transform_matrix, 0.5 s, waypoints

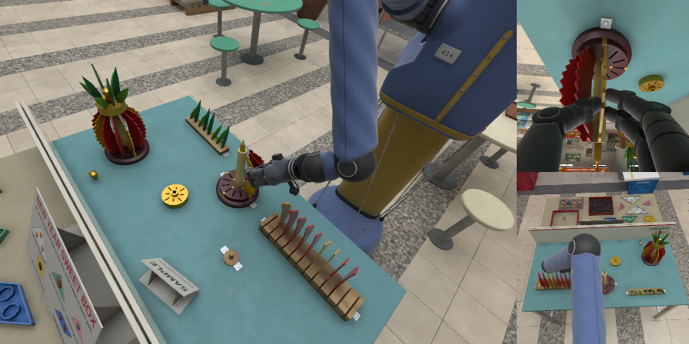R 767 -297 179, -1 -70 -71, 100 -4 2, 0, tips 0 -12 176, 15 10 178, -15 9 178. Base. Camera 1217 13 813, -55 -36 -76, -67 74 13
matrix: 0.039 0.999 -0.012 0.767 0.712 -0.036 -0.701 -0.297 -0.701 0.018 -0.713 0.179; gripper: 0.000; thumb: 0.000 -0.012 0.176; index: 0.015 0.010 0.178; middle: -0.015 0.009 0.178
base: 0.000 0.000 0.000

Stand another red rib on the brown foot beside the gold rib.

matrix: 0.038 0.999 -0.013 0.767 0.713 -0.036 -0.700 -0.297 -0.700 0.018 -0.714 0.179; gripper: 0.009; thumb: 0.000 -0.017 0.176; index: 0.015 0.015 0.177; middle: -0.015 0.014 0.178
